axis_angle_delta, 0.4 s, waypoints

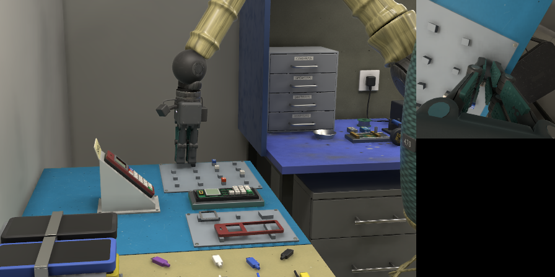R 654 -308 30, 5 1 -100, 14 -99 0, 11. Camera 754 1124 440, -11 -96 -25, -99 11 0

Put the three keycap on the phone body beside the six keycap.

position: -0.5 1.9 2.2; gripper: 0.6
